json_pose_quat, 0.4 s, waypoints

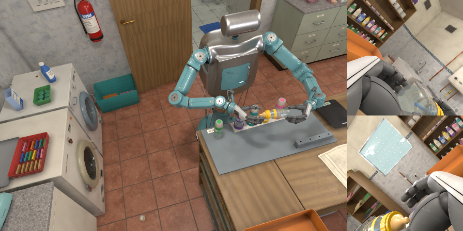R 551 -65 1143, 29 96 0, 96 -29 0, 60, tips 15 9 124, 21 84 126, 4 84 125. L 592 70 1138, -29 -96 1, -96 29 0, 44, tips 15 -17 124, 21 -76 126, 3 -75 125. Base. Camera 1177 -623 2063, -64 10 -76, 26 96 -9
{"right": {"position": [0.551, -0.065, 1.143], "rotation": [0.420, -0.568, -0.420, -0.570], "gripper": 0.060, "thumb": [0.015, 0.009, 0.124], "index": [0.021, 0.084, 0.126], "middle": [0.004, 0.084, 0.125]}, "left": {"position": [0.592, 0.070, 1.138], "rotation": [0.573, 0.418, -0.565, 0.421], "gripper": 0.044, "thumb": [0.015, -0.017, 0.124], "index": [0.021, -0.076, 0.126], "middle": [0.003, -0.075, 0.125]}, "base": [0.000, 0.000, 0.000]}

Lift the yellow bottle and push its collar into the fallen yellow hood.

{"right": {"position": [0.539, -0.104, 1.142], "rotation": [0.421, -0.567, -0.420, -0.570]}, "left": {"position": [0.587, 0.081, 1.146], "rotation": [0.521, 0.451, -0.613, 0.387], "gripper": 0.029, "thumb": [0.017, -0.038, 0.120], "index": [0.020, -0.061, 0.123], "middle": [0.004, -0.067, 0.123]}}
